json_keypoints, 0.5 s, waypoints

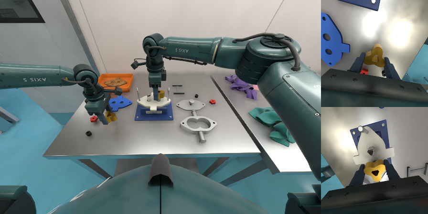R 521 21 120, 0 0 -100, 100 1 0, 52. L 432 246 53, 0 0 -100, -100 -1 0, 52. Base. Head 0 45. Camera 112 0 436, 71 0 -70, 0 -100 0
{"right": {"points": [520.4, 21.9, 240.2, 484.8, 21.1, 120.1, 556.7, 21.7, 120.3]}, "left": {"points": [431.9, 245.6, 173.4, 395.6, 245.7, 53.5, 467.5, 246.3, 53.3]}, "base": [0.0, 0.0, 0.000], "head": [0.001, 0.780]}

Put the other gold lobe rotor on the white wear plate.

{"right": {"points": [519.4, 20.5, 217.7, 475.1, 21.2, 97.8, 563.0, 21.6, 97.6]}, "left": {"points": [431.0, 245.7, 174.4, 399.8, 245.6, 54.4, 461.8, 246.2, 54.3]}}
